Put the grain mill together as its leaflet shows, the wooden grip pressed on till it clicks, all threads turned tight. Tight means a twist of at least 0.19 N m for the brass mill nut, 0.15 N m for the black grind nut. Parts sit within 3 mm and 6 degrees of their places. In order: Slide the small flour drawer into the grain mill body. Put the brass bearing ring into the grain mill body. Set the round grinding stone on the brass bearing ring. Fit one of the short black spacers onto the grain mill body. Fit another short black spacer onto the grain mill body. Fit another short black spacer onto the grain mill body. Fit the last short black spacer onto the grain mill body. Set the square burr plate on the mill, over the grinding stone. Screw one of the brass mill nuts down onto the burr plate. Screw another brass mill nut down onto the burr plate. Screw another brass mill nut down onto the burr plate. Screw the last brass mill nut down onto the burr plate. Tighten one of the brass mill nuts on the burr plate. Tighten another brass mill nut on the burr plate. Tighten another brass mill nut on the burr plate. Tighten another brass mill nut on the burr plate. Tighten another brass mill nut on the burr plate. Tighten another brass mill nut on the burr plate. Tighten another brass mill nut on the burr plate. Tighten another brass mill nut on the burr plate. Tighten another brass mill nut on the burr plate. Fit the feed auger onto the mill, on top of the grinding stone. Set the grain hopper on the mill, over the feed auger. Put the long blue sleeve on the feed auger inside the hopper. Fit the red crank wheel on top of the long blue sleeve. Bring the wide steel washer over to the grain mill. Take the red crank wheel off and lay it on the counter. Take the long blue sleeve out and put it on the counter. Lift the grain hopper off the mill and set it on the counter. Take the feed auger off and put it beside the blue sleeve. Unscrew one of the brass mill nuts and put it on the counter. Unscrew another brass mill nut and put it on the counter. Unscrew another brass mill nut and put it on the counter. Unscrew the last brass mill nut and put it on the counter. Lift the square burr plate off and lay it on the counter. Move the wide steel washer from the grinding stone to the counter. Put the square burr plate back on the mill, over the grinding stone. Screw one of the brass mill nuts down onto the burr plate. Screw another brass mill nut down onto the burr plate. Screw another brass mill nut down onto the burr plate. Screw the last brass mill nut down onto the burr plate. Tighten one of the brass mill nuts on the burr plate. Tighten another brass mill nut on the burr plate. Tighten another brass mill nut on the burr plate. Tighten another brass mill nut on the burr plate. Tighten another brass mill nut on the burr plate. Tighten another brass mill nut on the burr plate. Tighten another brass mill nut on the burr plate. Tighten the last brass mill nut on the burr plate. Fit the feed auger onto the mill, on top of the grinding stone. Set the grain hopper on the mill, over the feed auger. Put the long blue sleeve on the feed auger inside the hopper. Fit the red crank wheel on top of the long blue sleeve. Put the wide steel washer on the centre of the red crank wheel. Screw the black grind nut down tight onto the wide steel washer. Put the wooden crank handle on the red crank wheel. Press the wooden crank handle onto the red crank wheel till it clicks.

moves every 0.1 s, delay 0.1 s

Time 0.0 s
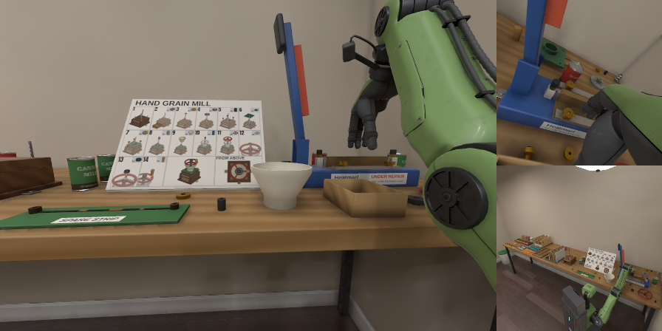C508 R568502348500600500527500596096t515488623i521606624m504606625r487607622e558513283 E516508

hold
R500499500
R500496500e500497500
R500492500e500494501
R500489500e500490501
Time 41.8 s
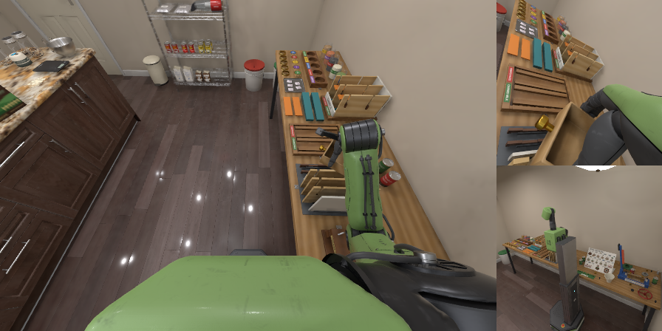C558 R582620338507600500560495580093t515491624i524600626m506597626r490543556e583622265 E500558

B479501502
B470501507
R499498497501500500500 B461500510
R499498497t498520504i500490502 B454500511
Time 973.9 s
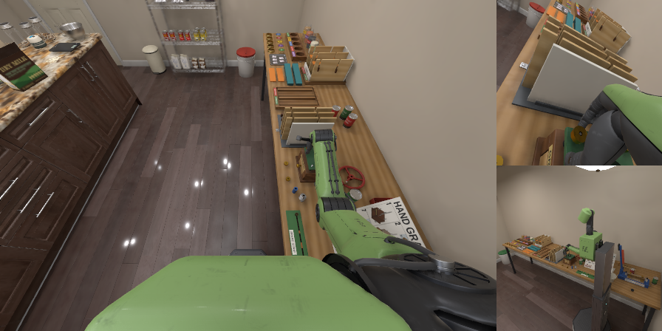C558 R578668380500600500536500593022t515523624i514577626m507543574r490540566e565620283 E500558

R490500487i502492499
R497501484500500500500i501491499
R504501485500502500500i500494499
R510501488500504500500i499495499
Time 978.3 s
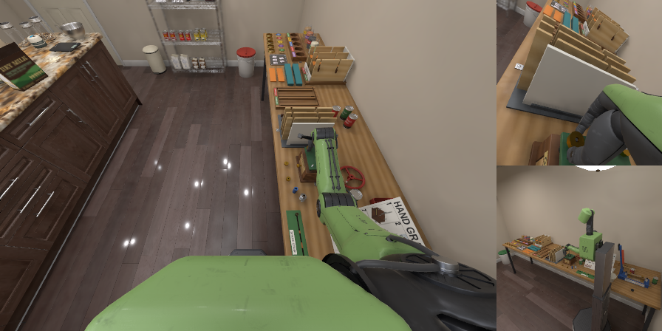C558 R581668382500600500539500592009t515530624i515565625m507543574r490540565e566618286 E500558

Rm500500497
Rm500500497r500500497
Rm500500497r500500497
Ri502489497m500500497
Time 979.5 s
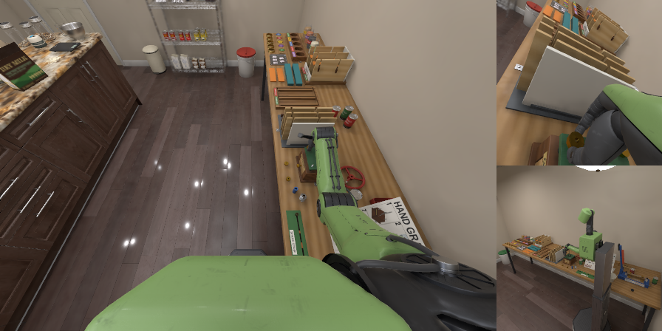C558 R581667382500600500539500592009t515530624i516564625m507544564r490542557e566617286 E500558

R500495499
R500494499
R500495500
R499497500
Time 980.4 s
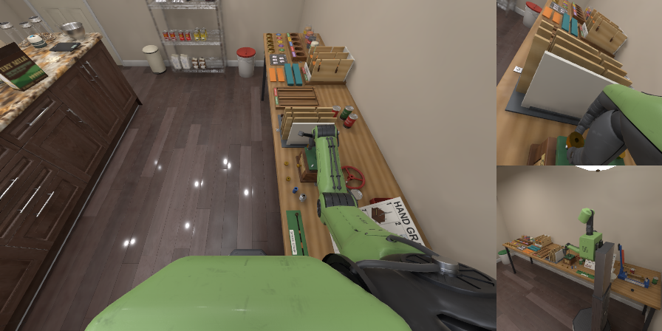C558 R581665382500600500539500592009t515530624i516563625m507545563r490542556e566617286 E500558

R500499500
hold
hold
R499489499
R494482496
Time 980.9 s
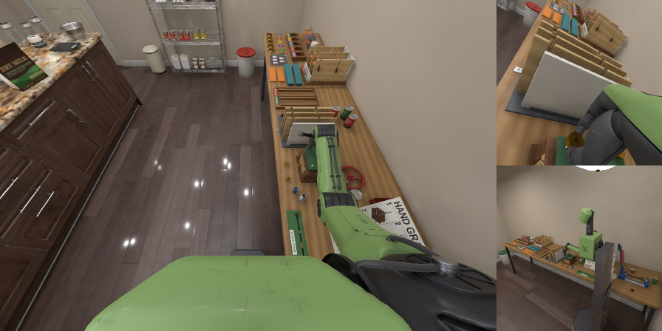C558 R581665382500600500539500592009t516530624i516563625m507545563r490543555e566617286 E500558

R482494489500496500500
R470513481499491500500
R465524476499489500500
R464526476500489500500
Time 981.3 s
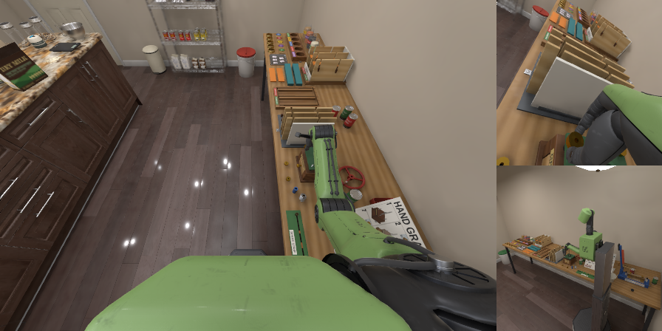C558 R574663378501600499533501594009t516530624i516563625m507545563r490543555e563621282 E500558

R466528476501490500500
R469530477501491501500
R478535482500493501500
R487537490500496501500
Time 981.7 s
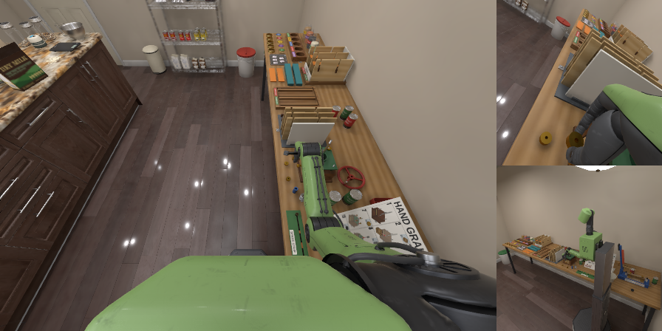C558 R560675368501600500519500598009t516530624i516563625m507545563r490543555e557628270 E500558

R494534496500498500500
R498527499500499500500
R499515500
hold
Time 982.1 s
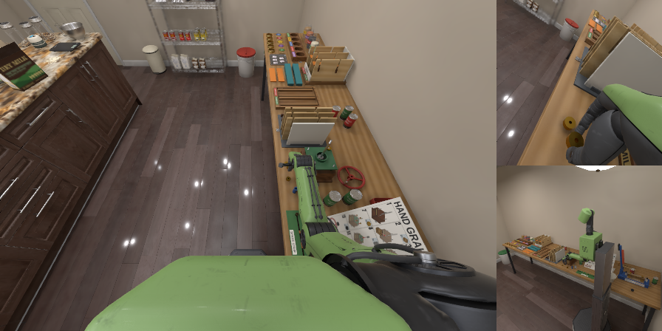C558 R557689365500600500515500599009t516530624i516563625m507545563r490543555e554629268 E500558

hold
R500500500500500500500
R500500500
R500501500
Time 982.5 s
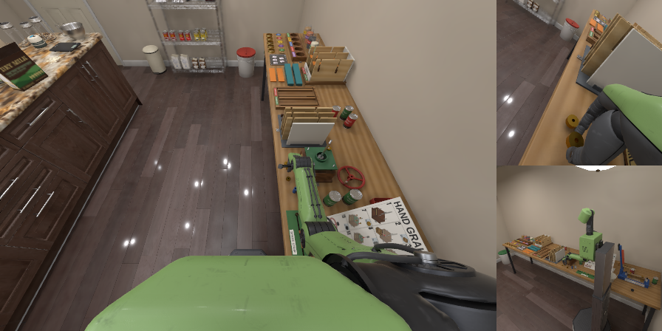C558 R557690365500600500515500599009t516530624i516563625m507545563r490543555e554629269 E500558

R500508500
R500515500500499500500
R500517500
R500515501
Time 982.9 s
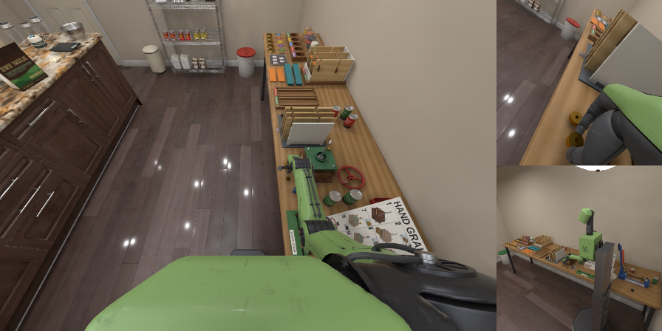C558 R557695365500600500514500599009t516530624i516563625m507545563r490543555e554629270 E500558

R500509501
hold
hold
hold
Rt500505499i500495499
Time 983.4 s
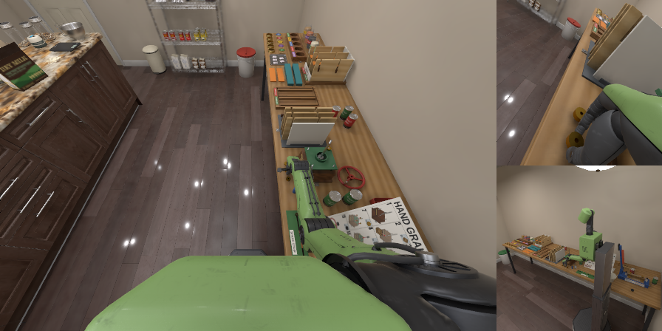C558 R557698365500600500514500599009t516530624i516563625m507545563r490543555e554629271 E500558

R500499500t499500500i500499500
R500498500t500499500i500501500
R500495500t500497500i500503500
R500484500t500496500i500504500
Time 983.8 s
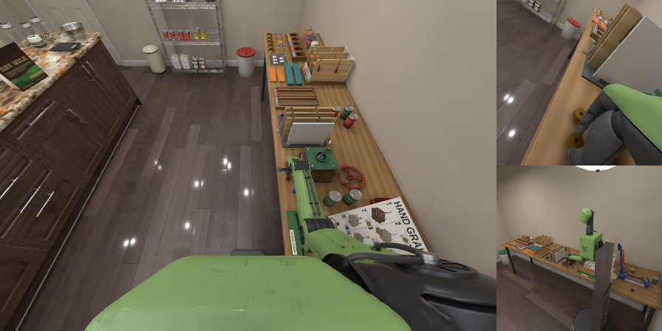C558 R557697365500600500514500599012t515528624i515565625m507545563r490543555e554629270 E500558

R501472500500501500500t500493500i500507500m500499503r500499503
R501460500i500506500m500499506r500499505
R503454499500502500500r500499505
R512453496499504499500i500502500m499500506r500499505
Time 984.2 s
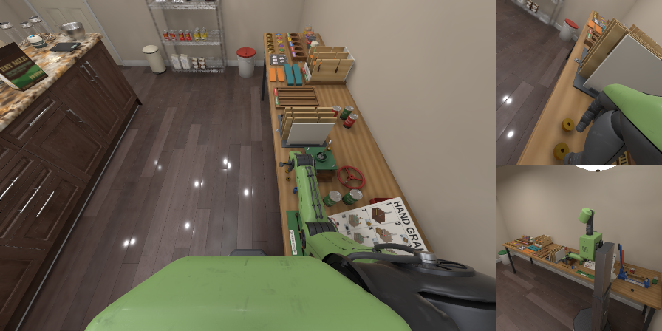C558 R558681365500600500516500599022t515521624i515572625m507544568r490542560e555630267 E500558

R522457491498506498500m499500505r500499505
R531464486497509497500m500499505r500499505
R536471482497510497500r500499503
R538474480497511496500
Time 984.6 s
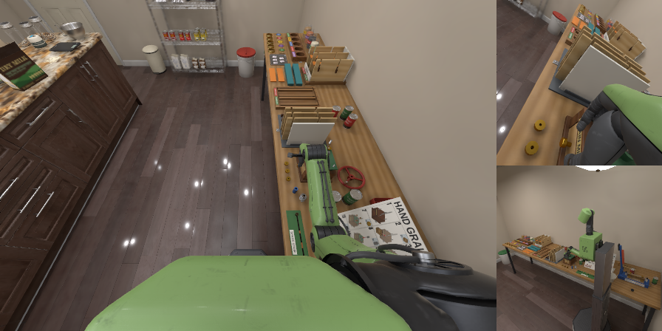C558 R568667361503600498525502597022t515521624i515573625m506544573r490541565e561629266 E500558

R538473478497511496500
R536470477498512495500
R533469476498512495500
R531468474498512495500
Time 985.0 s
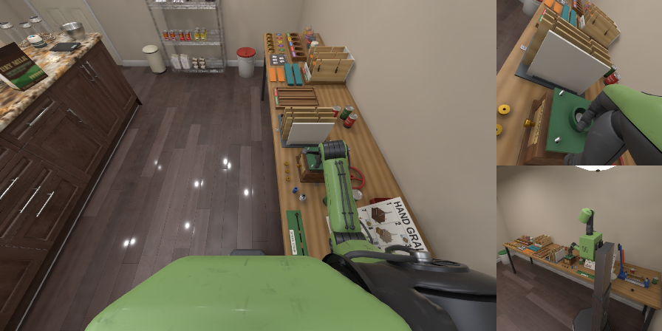C558 R585654350509599493543502590022t515521624i515573625m507543574r490540566e576627261 E500558

R529468473499512494500
R527467471499511494500
R524466470500512494500
R521465469500512493500
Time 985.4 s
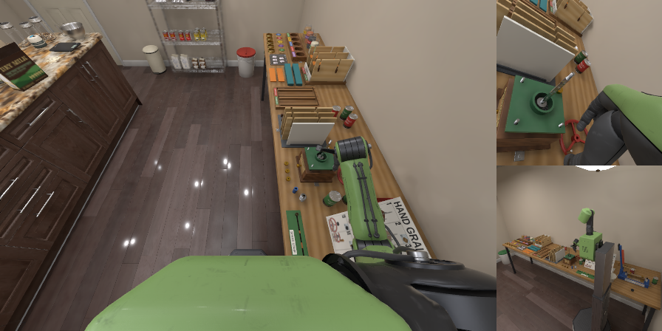C558 R595641340515598491556499583022t515521624i515573625m507543574r490540566e585623257 E500558

R519465469500511493500
R515468471501510493500
R511473474501509494500
R506484484500506497500
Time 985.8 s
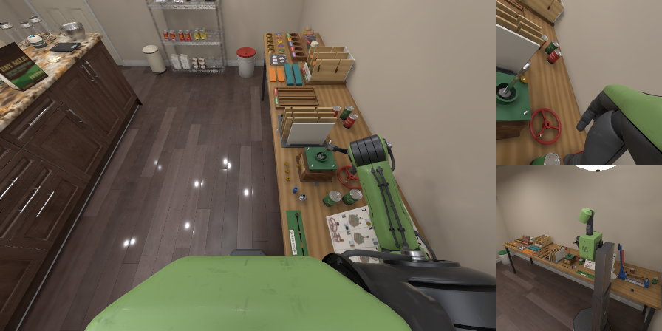C558 R602628327523597490568491573022t515521624i515573625m507543574r490540566e597617253 E500558

R502494494
hold
hold
B501500500
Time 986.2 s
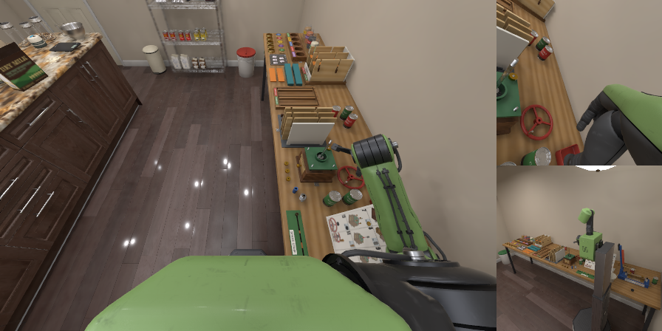C558 R603625325524596489571490570022t515521624i515573625m507543574r490540566e600614252 E500558

B504500500
B508500500
B512500500
B517500500
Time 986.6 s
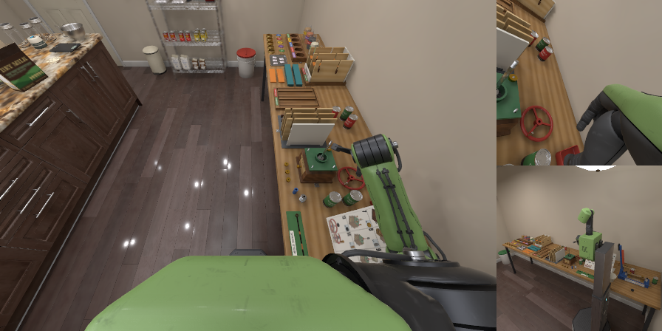C558 R603625325524596489571490570022t515521624i515573625m507543574r490540566e600614253 E500558

B521500500
B525500499
B529500499
B533500499
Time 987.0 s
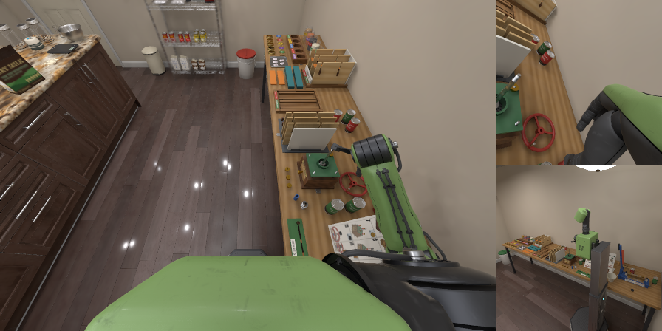C558 R603625325524596489571490570022t515521624i515573625m507543574r490540566e600614253 E500558

B537500500
B540500500
B544500500
B548500499
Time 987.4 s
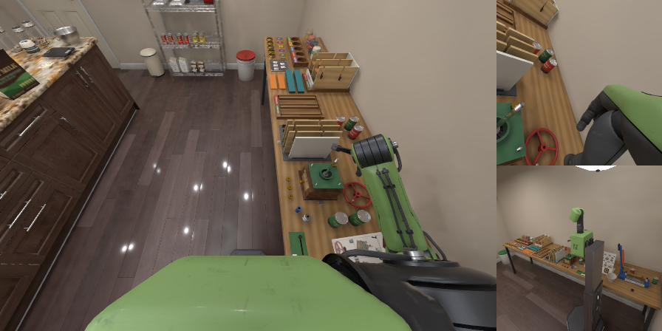C558 R603625325524596489571490570022t515521624i515573625m507543574r490540566e600614252 E500558

B551500499
B554500500
B557500500
B561500500
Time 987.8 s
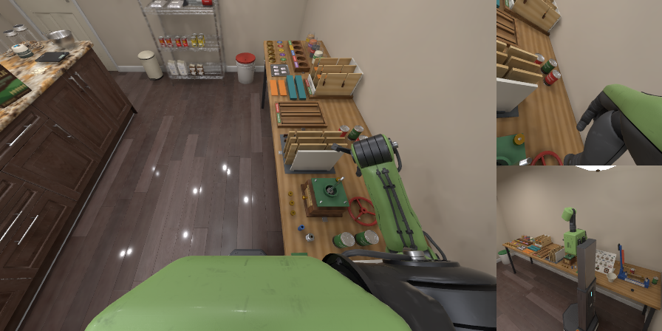C558 R603625325524596489571490570022t515521624i515573625m507543574r490540566e600614249 E500558

B563500499
R500500501 B566500499
B568500499
B570500499
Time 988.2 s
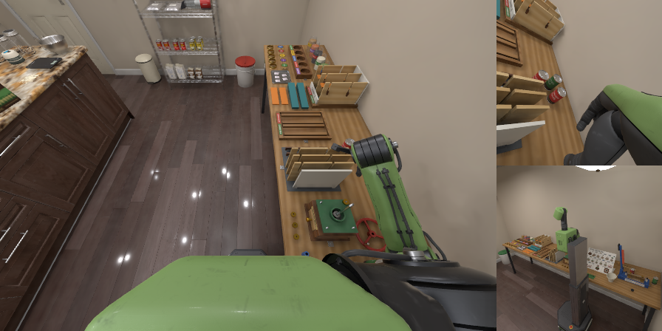C558 R603625325524596489571490570022t515521624i515573625m507543574r490540566e600614252 E500558

B571500499
B573500499
B575500500
B576500500
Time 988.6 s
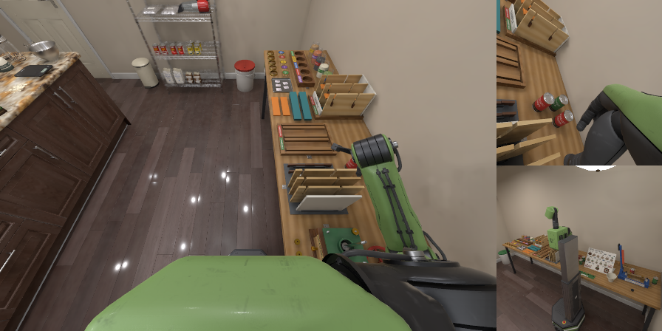C558 R603625325524596489571490570022t515521624i515573625m507543574r490540566e600614253 E500558

B577500500
B577500499
B578500499
B578500499
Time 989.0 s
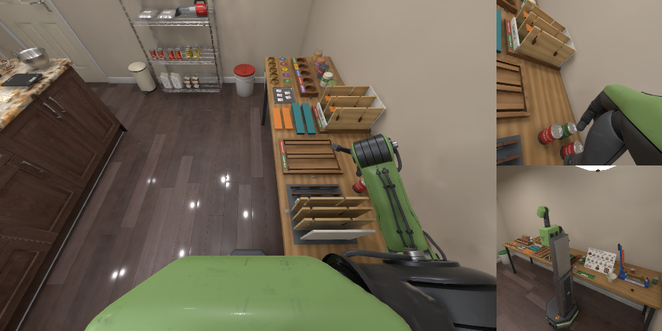C558 R603625325524596489571490570022t515521624i515573625m507543574r490540566e600614248 E500558

B579500499
B578500499
B578500499
B577500499
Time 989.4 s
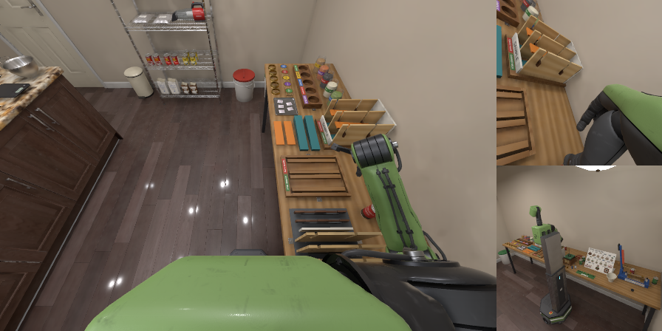C558 R603625325524596489571490570022t515521624i515573625m507543574r490540566e600614248 E500558

B577500499
B576500500
B574500500
B572500499
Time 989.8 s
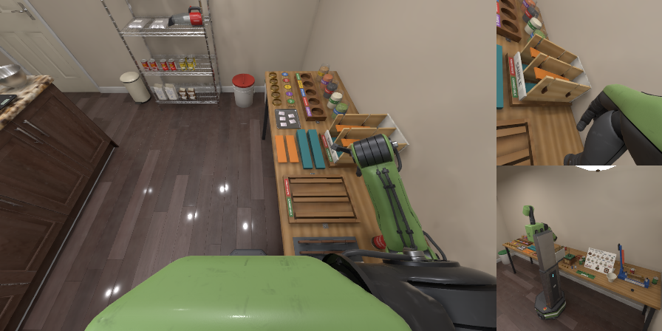C558 R603625325524596489571490570022t515521624i515573625m507543574r490540566e600614248 E500558

B570500499
B568500499
B566500500
B564500500
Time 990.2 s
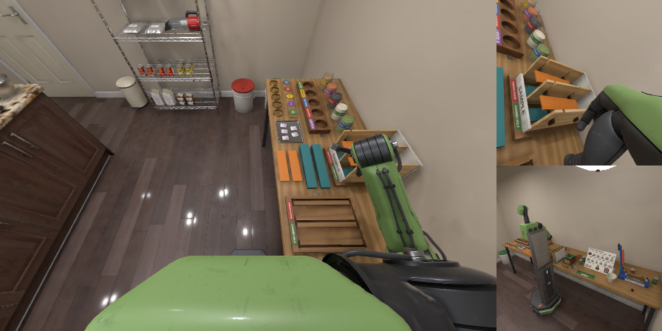C558 R603625325524596489571490570022t515521624i515573625m507543574r490540566e600614252 E500558

B561500500
B558500499
B555500499
B552500499
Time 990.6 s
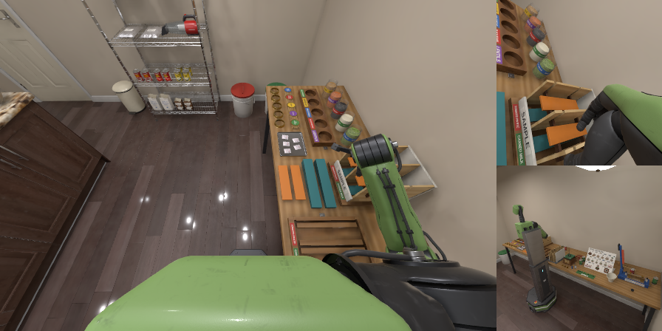C558 R603625325524596489571491570022t515521624i515573625m507543574r490540566e600614249 E500558

B549500500
B546500500
B542500500
B538500499
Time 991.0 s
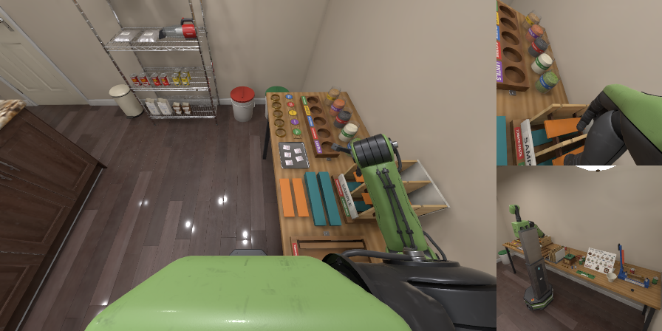C558 R603625325524596489571490570022t515521624i515573625m507543574r490540566e600614250 E500558

B534500499
B531500500
B527500500
B522500500
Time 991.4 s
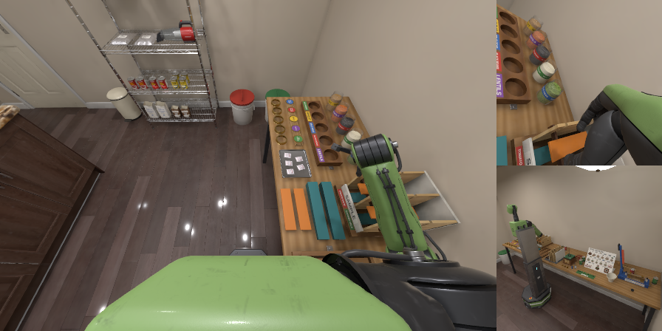C558 R603625325524596489571490570022t515521624i515573625m507543574r490540566e600614252 E500558

B518500500
B514500500
B510500500
B505500500
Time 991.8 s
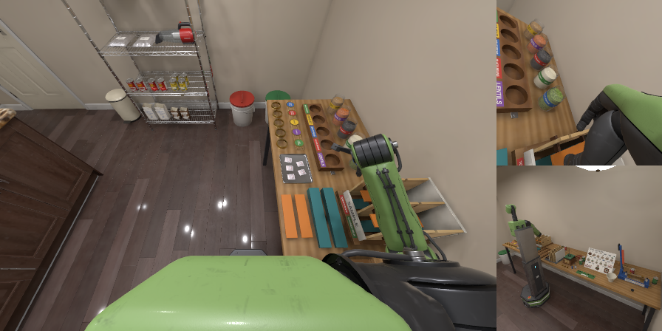C558 R603625325524596489571490570022t515521624i515573625m507543574r490540566e600614251 E500558

B501500499
B500500495
B500500489
B500500481
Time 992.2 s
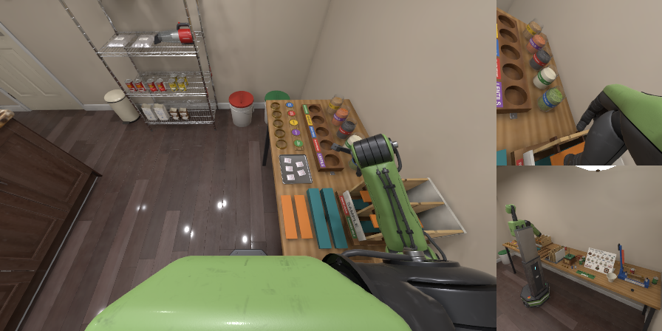C558 R604625325524596489571490570022t515521624i515573625m507543574r490540566e600614253 E500558

B500500474
R501500500 B500500468
B500500462
R500500499500500500500 B500500456
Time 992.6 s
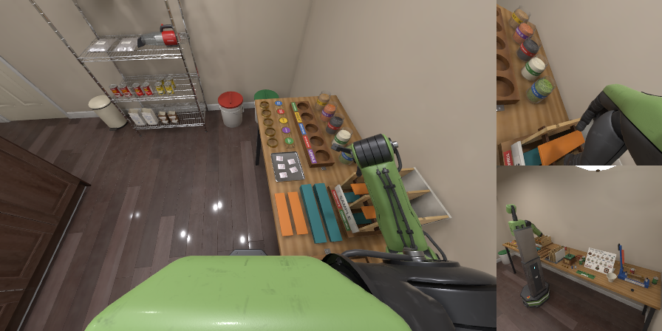C558 R604625325524596489571490570022t515521624i515573625m507543574r490540566e600614253 E500558

R500500499 B500500450
R500500499 B500500445
B500500440
B500500435
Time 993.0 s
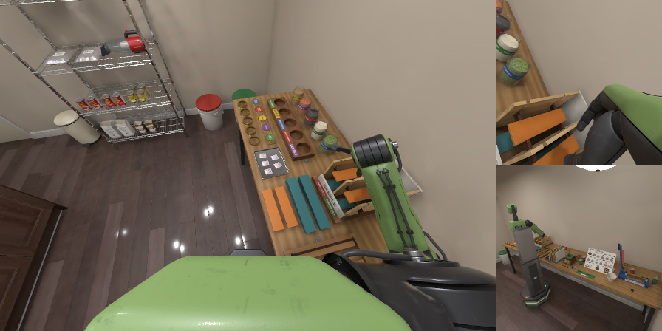C558 R604625325524596489571490570022t515521624i515573625m507543574r490540566e600614254 E500558

B500500430
B500500426
B500500423
B500500420
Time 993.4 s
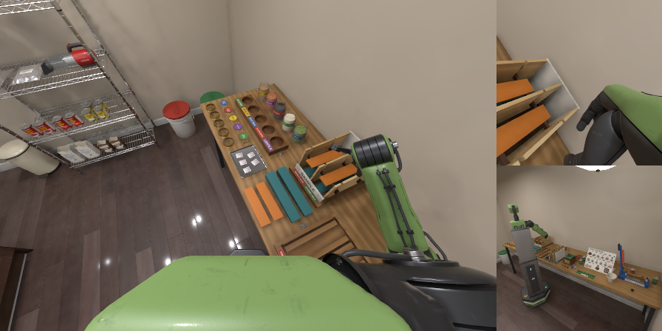C558 R604625324524596489571490570022t515521624i515573625m507543574r490540566e599614255 E500558

B500500418
B500500415
B500500413
B500500412
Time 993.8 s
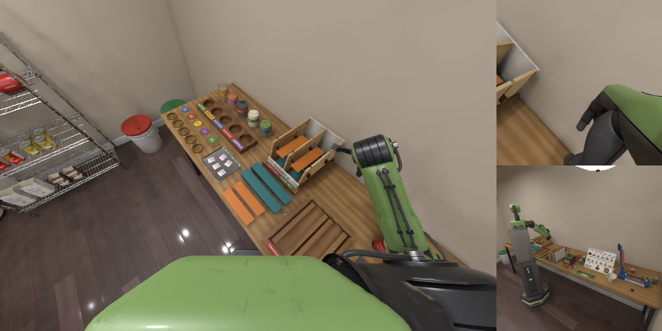C558 R604625324524596489571490570022t515521624i515573625m507543574r490540566e599614255 E500558

B500500412
R500499499 B500500412
B500500412
B500500413
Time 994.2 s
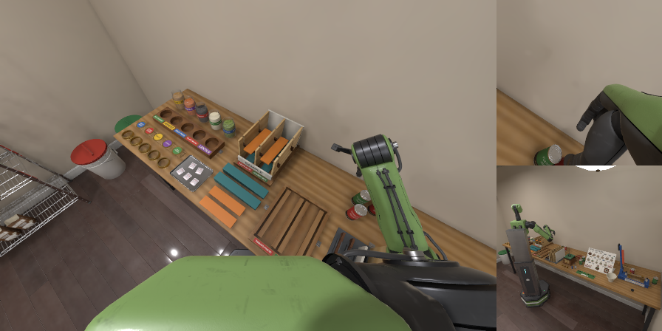C558 R604625324524596489571490570022t515521624i515573625m507543574r490540566e599614255 E500558

B500500415
B500500417
R500500500 B500500419
B500500423
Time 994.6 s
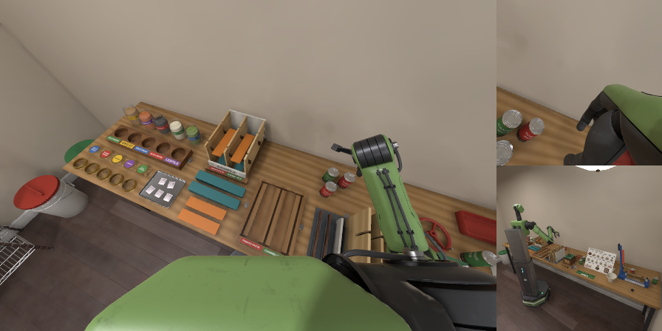C558 R604625324525596489571490570022t515521624i515573625m507543574r490540566e599614255 E500558

B500500427
B500500430
B500500434
B500500439
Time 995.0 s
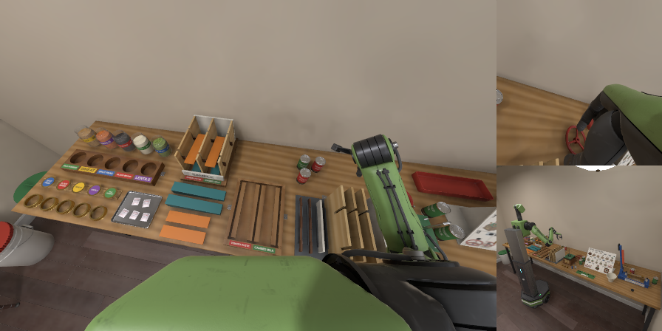C558 R604625324525596489571490570022t515521624i515573625m507543574r490540566e600614254 E500558

B500500445
B500500450
B500500456
B500500462
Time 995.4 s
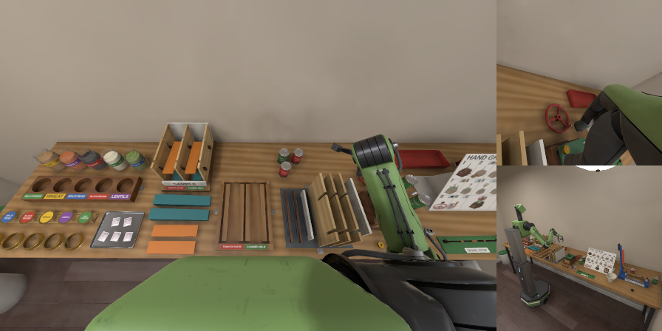C558 R604625324524596489571490570022t515521624i515573625m507543574r490540566e600614254 E500558

B500500468
R499499501 B500500474
B500500481
B500500488
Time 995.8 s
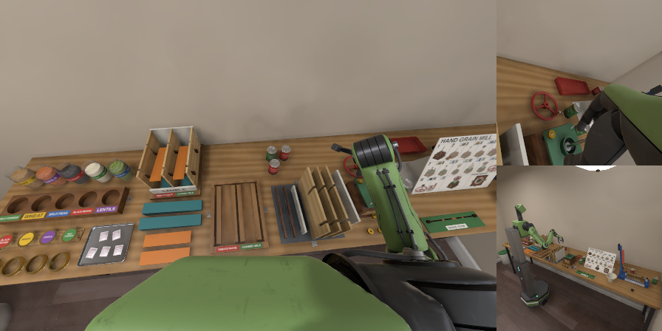C558 R603625325524596489571490570022t515521624i515573625m507543574r490540566e600614253 E500558

B500500494
hold
hold
R509511509499499500500t500502500i500498500
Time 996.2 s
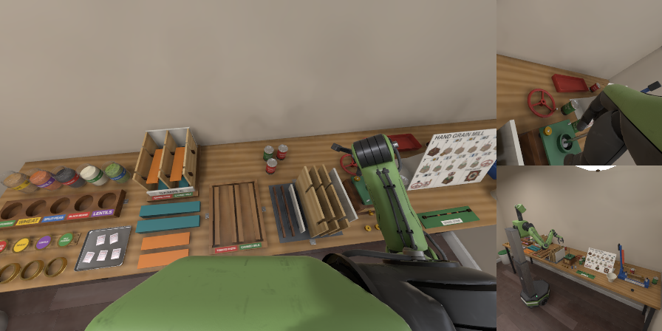C558 R604625325524596489571490570022t515521624i515573625m507543574r490540566e600614252 E500558

R518523519498499500500t500506499i500494499
R525533524497499501500t500502500i500498500
R527537524497498501500t500508499i501492499m500500499r500500499
R528541521497497501500t499498501i499501501m499500500r500500501
